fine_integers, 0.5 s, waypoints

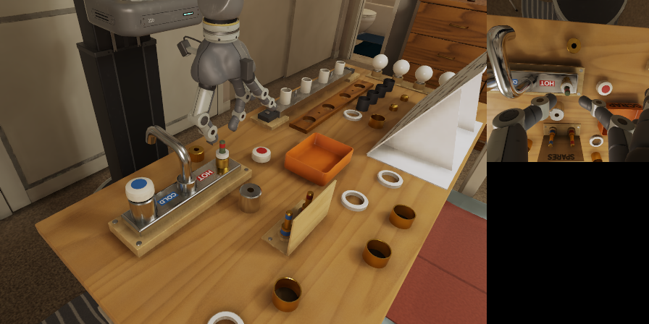R 556 -147 135, 0 4 -100, -4 100 4, 38, tips 0 -32 176, 30 125 157, 0 29 178, -30 123 159. Base. Camera 956 -540 468, -53 61 -60, 73 68 4
55563,-14657,13513,685,-31371,-590,3792,0,-3189,17600,3035,12493,15666,0,2933,17804,-3034,12266,15889,0,0,0

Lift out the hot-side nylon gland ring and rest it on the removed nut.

55322,-14659,9939,686,-31387,-573,3614,0,-2947,17597,3034,12561,15662,0,2754,17809,-3034,12499,15663,3,0,3
